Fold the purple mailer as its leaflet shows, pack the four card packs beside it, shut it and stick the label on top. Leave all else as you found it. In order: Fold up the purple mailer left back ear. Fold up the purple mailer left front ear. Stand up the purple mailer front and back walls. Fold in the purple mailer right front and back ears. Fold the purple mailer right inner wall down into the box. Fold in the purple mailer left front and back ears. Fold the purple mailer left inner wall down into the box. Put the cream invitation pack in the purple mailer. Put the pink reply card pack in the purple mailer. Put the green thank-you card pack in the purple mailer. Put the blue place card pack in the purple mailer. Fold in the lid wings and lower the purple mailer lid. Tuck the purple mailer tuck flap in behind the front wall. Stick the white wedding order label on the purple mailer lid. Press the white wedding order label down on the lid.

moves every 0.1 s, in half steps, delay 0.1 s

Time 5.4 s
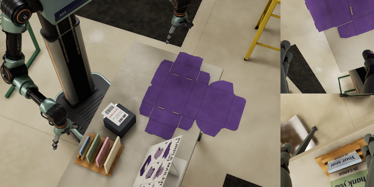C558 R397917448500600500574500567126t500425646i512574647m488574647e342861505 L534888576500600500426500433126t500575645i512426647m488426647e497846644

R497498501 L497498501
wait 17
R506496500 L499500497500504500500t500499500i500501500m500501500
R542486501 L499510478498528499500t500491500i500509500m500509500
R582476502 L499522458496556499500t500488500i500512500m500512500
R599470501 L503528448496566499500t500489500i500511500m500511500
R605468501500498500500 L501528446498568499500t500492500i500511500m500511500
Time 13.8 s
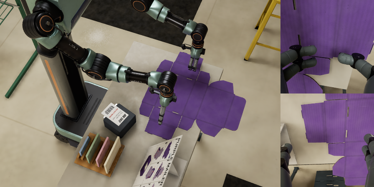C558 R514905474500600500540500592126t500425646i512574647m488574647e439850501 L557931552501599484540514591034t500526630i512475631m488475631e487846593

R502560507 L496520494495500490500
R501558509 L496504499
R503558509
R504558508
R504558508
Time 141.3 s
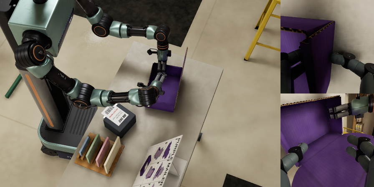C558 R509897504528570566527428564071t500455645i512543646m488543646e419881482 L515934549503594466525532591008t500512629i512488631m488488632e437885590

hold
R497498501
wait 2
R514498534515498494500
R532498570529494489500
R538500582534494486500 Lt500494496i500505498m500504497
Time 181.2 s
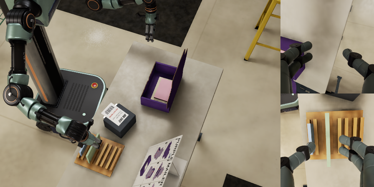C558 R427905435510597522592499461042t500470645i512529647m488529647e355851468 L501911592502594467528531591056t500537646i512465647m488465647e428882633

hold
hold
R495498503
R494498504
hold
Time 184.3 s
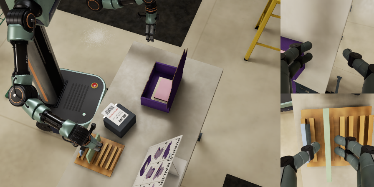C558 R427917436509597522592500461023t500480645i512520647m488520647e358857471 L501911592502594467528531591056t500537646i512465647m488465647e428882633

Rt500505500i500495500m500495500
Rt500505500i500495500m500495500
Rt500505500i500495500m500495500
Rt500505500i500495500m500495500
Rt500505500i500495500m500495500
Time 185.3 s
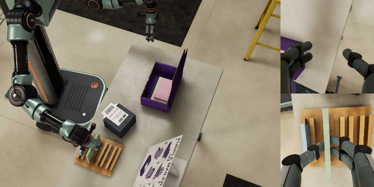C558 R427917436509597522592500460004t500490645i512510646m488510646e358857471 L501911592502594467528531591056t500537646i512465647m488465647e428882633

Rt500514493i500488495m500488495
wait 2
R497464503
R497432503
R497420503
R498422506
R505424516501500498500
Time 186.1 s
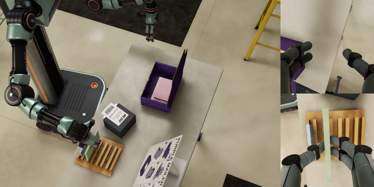C558 R427903436509597522592500460004t500490645i512510646m488510646e355849467 L501911592502594467528531591056t500537646i512465647m488465647e428882633

R516434533499500496500
R533462558498500493500
R547486579499498491500
R552498589497498491500
R556498592497498491500
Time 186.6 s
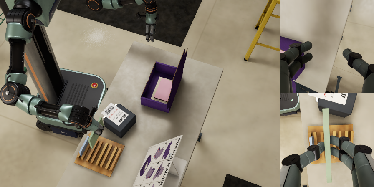C558 R436893450514597520592494461004t500490645i512510646m488510646e355850468 L501911592502594467528531591056t500537646i512465647m488465647e428882633

R554498590497500491500
R553496587497500491500
R552496589497498491500
R554496592497498489500
R556498592497498489500
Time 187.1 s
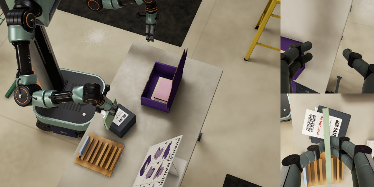C558 R452893474523596517592485463004t500490645i512510646m488510646e366866479 L501911592502594467528531591056t500537646i512465647m488465647e428882632

R554498590495498490500
R554498590495498490500
R554496590497500491500
R552496589497500491500
R554498592495498490500
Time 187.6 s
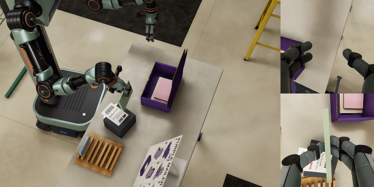C558 R466893495531594514590476464004t500490645i512510646m488510646e381879497 L501911592502594467528531591056t500537646i512465647m488465647e428882632

R554498590495498490500
R556498591495498490500
R560500585496498488500
R561506575496500486500
R572520549493500483500
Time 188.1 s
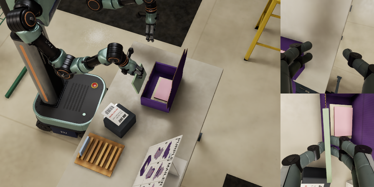C558 R484893522540591511588465467004t500490645i512510646m488510646e398885535 L501911592502594467528531591056t500537646i512465647m488465647e428882632

R582532521491500478500
R586542495491500476500
R579544478493500477500
R563544475494500481500
R547542478494500485500
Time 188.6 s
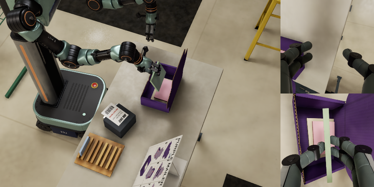C558 R507904524556582505580447470004t500490645i512511646m488510646e401883539 L501912592502594467528531591056t500537646i512465647m488465647e428882632

R533538484
R521534488
R514532490
R513528492
R508514496
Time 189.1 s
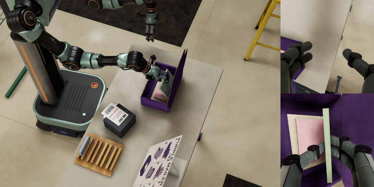C558 R515914520560580503577443472004t500490645i512511646m488510646e404882536 L501911592502594467528532591056t500537646i512465647m488465647e428882632

R501502498
hold
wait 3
R498498499
hold
R498498499
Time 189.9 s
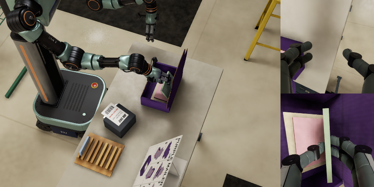C558 R516916519560580503577443471004t500490645i512511646m488510646e404881536 L501911592502594467528532591056t500537646i512465647m488465647e428882632

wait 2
R500504500504500512500t500510496i500491496m500491496
R502512501509500524500t500503499i500497499m500497499
R500520500511500531500t500499500i500501500m500501500
R498526499513500532500t500499499i500503500m500502500
R493522502513500532500t500499499i500504500m500503500
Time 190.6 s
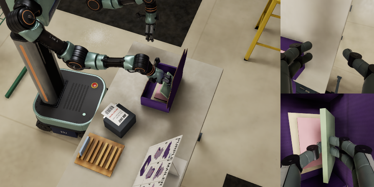C558 R516919520545589509586460468008t500486646i512511646m488512647e413873531 L501911592502594467528532591056t500537646i512465647m488465647e428882632

R484516505511500529500t500498499i500505500m500503500
R476506509510500527500t500490499i500513500m500510499
R473492510509500524500t500485499i500519500m500513499
R483458507506500519500t500485498i500514500m500511498
R487426500504500512500t500492499i500506500m500506499
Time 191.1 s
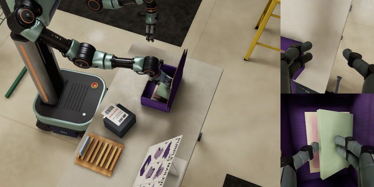C558 R512922521524596517592483466033t500475645i512524646m488525647e419866529 L501911592502594467528531591056t500537646i512465647m488465647e428882632

R467428480502500507500t500499500m500501500
R437448460501502504500t500503501i500499500m500498501
R422476442501502503500
R420496431503500503500
R420504425m500499500
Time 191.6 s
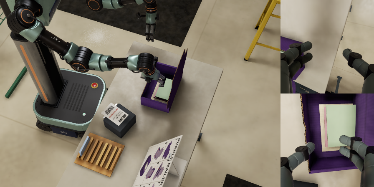C558 R500908514518597519593490464044t500469645i512530646m488530647e415870524 L501911592502594467528532591056t500537646i512465647m488465647e428882632

R421504427501502503500
R419504428501502503500
R419502428501502504500
R420502429
R421504427501500503500
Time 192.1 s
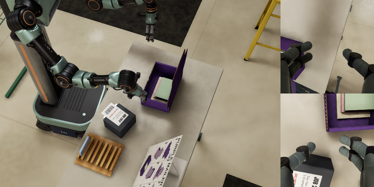C558 R476909491516597520593493463043t500469645i512529646m488530647e393877503 L501911592502594467528532591056t500537646i512465647m488465647e428882633

R422504430503500503500
R419502428
R422502430501502503500
R420502429
R419502428501502503500
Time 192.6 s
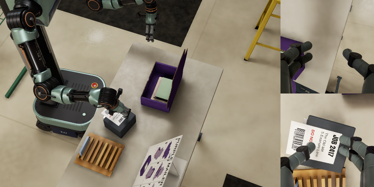C558 R457910473514597521592495462043t500469645i512529646m488530647e376873487 L501911592502594467528532591056t500537646i512465647m488465647e428882633

R420502429501500503500
R420502429501500504500
R420502429
R422500432501502503500
R419502433
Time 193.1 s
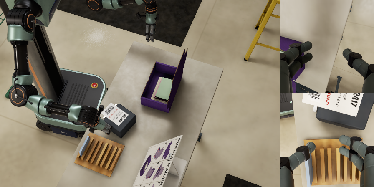C558 R433912451511597522592498461043t500469645i512529646m488530647e352855471 L501911591502594467528531591056t500537646i512465647m488465647e428882633

R414514448
R418520468499502502500
R449512487
R481502500
hold
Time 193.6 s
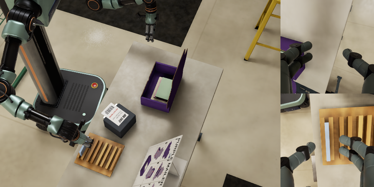C558 R415915441510597522592499460043t500469645i512529646m488530647e341838465 L501911592502594467528531591056t500537646i512465647m488465647e428882633

hold
hold
hold
hold
R496496505
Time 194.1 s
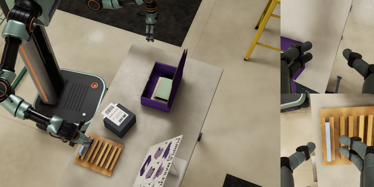C558 R415915441510597522592499460043t500469645i512529646m488530647e341838465 L501911592502594467528531591056t500537646i512465647m488465647e428882633

hold
hold
hold
R497510501
R497524501
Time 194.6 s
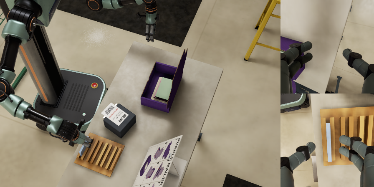C558 R415916441510597522592499460043t500469645i512529646m488530647e341839465 L501911592502594467528531591056t500537646i512465647m488465647e428882633

R499530504
R501530504500498500500
R499528502
R499526502
R499516504
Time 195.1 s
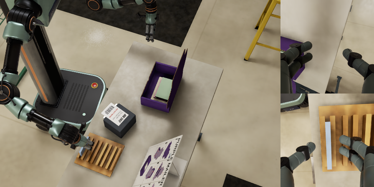C558 R415924441510597522592500461043t500469645i512529646m488530647e344850469 L501911592502594467528531591056t500537646i512465647m488465647e428882633

hold
hold
hold
Rt500505500i500495500m500495500
hold
Rt500505500m500495500
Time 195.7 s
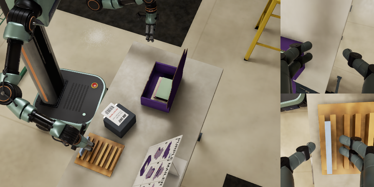C558 R415926441510597522592500461038t500472645i512527646m488527647e344851470 L501911592502594467528531591056t500537646i512465647m488465647e428882633

Rt500505500i500495500m500495500
Rt500505500m500495500
Rt500505500i500496500m500495500
Rt500505500i500496500m500495500
Rt500505500i500496500m500495500
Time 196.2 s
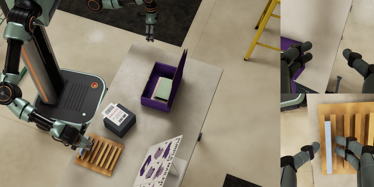C558 R415926441510597522592500461025t500479645i512522646m488521647e344851470 L501911592502594467528531591056t500537646i512465647m488465647e428882633

Rt500505500i500496500m500495500
Rt500505500i500496500m500495500
Rt500505500i500496500m500495500
Rt500505500i500496500m500495500
Rt500505500i500496500m500495500
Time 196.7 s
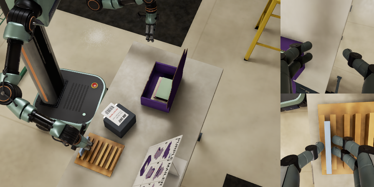C558 R415926441510597522592500461010t500487645i512515646m488513647e344851470 L501911592502594467528531591056t500537646i512465647m488465647e428882633

Rt500502500i500496500m500499500
Rt500499500i500495500
Rt500503499i500499500m500496499
Rt500510496i500496498m500491497
Rt500515493i500492496m500488495
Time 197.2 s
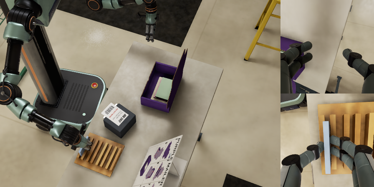C558 R415926441510597522592500461006t500489646i512512647m488512647e344851470 L501911592502594467528531591056t500537646i512465647m488465647e428882633

Rt500516492i500490495m500487494
Rt500515493i500489495m500486494
hold
hold
R497464501501500503500
R497432501503500505500
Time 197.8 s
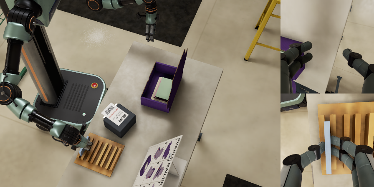C558 R415925441510597522592500461004t500491645i512512646m488511647e344849469 L501911592502594467528531591056t500537646i512465647m488465647e428882633

R499418502502500507500
R501422504502500507500
R508426513
R520434530
R539460553499500496500
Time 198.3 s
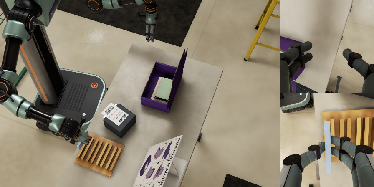C558 R417905443505597524592505461004t500491645i512512646m488511647e344835464 L501911592502594467528531591056t500537646i512465647m488465647e428882633

R556484573496500488500
R562496580495498484500
R562498580494498481500
R563496582495498484500
R563496582496498486500
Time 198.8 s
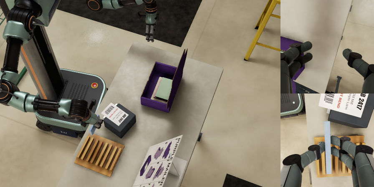C558 R433902462516597519592492462004t500491645i512512646m488511647e347848468 L501911592502594467528531591056t500537646i512465647m488465647e428882633

R568496582497500489500
R568496582497500491500
R566496581495498490500
R565498583495498490500
R563498582497500491500
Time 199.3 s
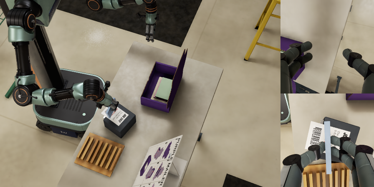C558 R452902484526595516591481464004t500491645i512512646m488511647e364874486 L501911592502594467528531591056t500537646i512465647m488465647e428882632

R565496583497498491500
R564496580495498490500
R566498581495500490500
R566498581495500490500
R564496580497498491500
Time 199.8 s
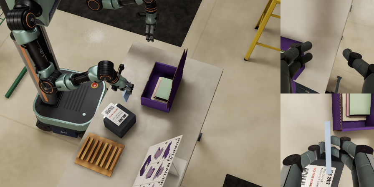C558 R469902503533593514590473465004t500491645i512512646m488511647e381886508 L501911592502594467528531591056t500537646i512465647m488465647e428882632

R564498580497498491500
R568500575495498490500
R576508563492500485500
R584518545492500478500
R584530513492500474500
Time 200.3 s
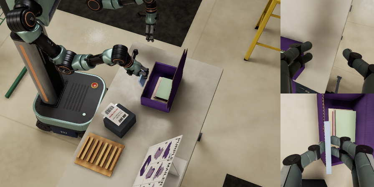C558 R491903525544589510586461468004t500491645i512512646m488511647e397886539 L501911592502594467528531591056t500537646i512465647m488465647e428882632

R582538487490500473500
R567542476491500476500
R549540479495500484500
R533538484497502491500
R521532488
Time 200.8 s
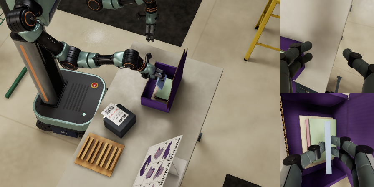C558 R511914522559580504578444472004t500491645i512512646m488511647e400884538 L501911592502594467528531591056t500537646i512465647m488465647e428882632

R516532491499500497500
R514530490
R506516494
R501504498
hold
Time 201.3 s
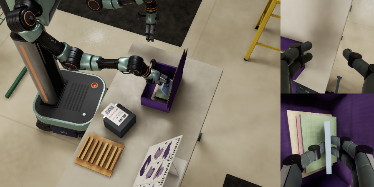C558 R515921520560580504577443472004t500491645i512512646m488511647e402883536 L501911592502594467528531591056t500537646i512465647m488465647e428882632

hold
hold
hold
R498498499
R499500497
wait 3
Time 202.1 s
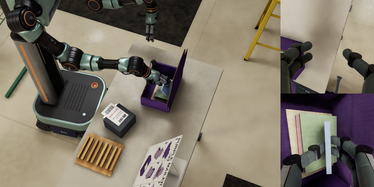C558 R515921520560580504577443472004t500491645i512512646m488511647e402883536 L501911592502594467528532591056t500537646i512465647m488465647e428882632

R505496497504500508500t500507497i500494498m500493497
R512496496507502517500t500499500i500499500m500499500
R515502494509502524500t500499500i500502500m500502500
R512508496511500529500t500498500i500503500m500503500
R501508498511500531500t500497500i500504500m500504500
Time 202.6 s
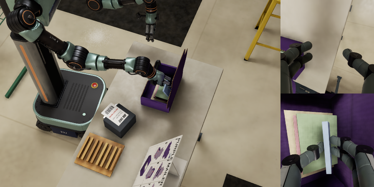C558 R518923519546588509585459468008t500488646i512513646m488514647e413874531 L501911592502594467528531591056t500537646i512465647m488465647e428882632

R491504503509500528500t500491499i500508500m500507499
R480494508508500522500t500481499i500516500m500516499
R478482509506500515500i500513500m500515499
R490466505508500520500t500490500i500508500m500509500
R505454497511500525500t500498500
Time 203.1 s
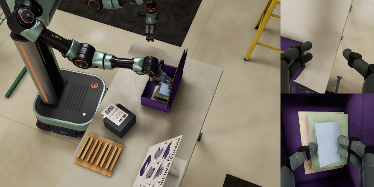C558 R514920520527595516592480466042t500469645i512528646m488529646e421865528 L501911592502594467528531591056t500537646i512465647m488465647e428882632

R508462496506500519500
Rm500499500
R496496501
R496494501500500500500
R496496501
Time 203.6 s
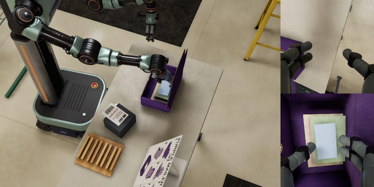C558 R515916520518596519593489465042t500470645i512529646m488529647e427855526 L501911592502594467528532591056t500537646i512465647m488465647e428882632

hold
R496496501t500497500i500503500m500503500 L500498500
R487472502499492497500t500493500i500507500m500507500 L513480506499514491500
R473444504497484495500 L527458513496532482500
R466438506496474492500m500504500 L537444521494542475500
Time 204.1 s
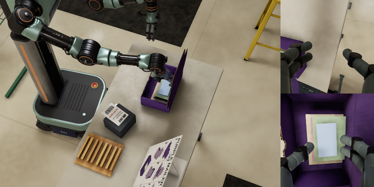C558 R513910520519596519595487471052t500464645i512534646m488534647e424860527 L505907593504594465540530586056t500537646i512465647m488465647e430881634

R470456501494458487500 L543438523492548472500
R479474493492444485500 L547432522493554470500
R485486489491436482500 L551430523494556468500
R487492489491436482500 L544440521494546473500
R485494489489436482500 L523464512497526482500
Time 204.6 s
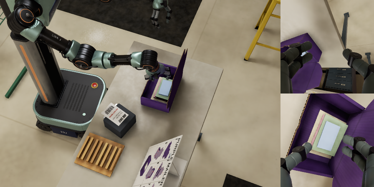C558 R508903518523595523594473522055t500463645i512535646m488535647e419866525 L518890599510589456582518555056t500537646i512465647m488465647e443874643

R485490489489436482500 L505486504498508493500
R484490490489438482500
R485488489488438479500 L496498501
R484486490488438479500
R484482492486438478500
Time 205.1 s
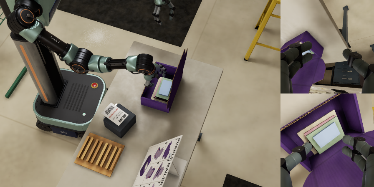C558 R504900515526593527558463573055t500463645i512535646m488535647e416868521 L518889599511589455584516552056t500537646i512465647m488465647e443873643

R482480492486440478500
R480478491487438477500
R480476491487438477500
R480474491485440476500
R480474491485440476500
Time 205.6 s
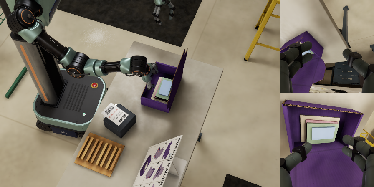C558 R500895513530591530500468595055t500463645i512535646m488535647e411871517 L518889599511589455584516552056t500537646i512465647m488465647e443873643

R480472491485440476500
R479472493487440477500
R481476494488446479500
R489486496494470487500
hold
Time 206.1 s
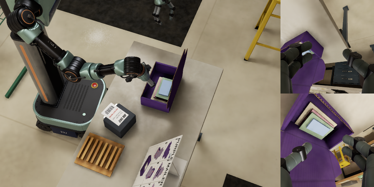C558 R495889511532588535451484586055t500463645i512535646m488535647e408872512 L518889599511589455584516552056t500537646i512465647m488465647e443873643

hold
hold
B505496496
B516488488
R499500496500500500500 B528479480
B535473474
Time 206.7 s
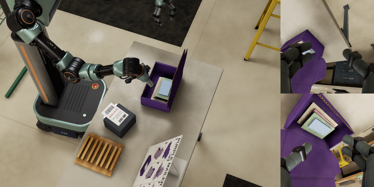C558 R495888507532588534453484587055t500463645i512535646m488535647e409871509 L520888595510588454585516550056t500537646i512465647m488465647e446873639

B536471473
B532474476
B521483484
B508494493
hold
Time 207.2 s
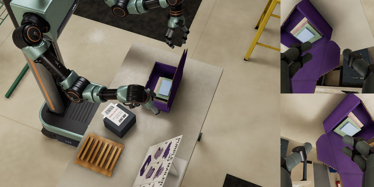C558 R500890473535588532461483590055t500463645i512535646m488535647e413872486 L533889559506589455589516543056t500537646i512465647m488465647e462874613

hold
hold
hold
hold
hold
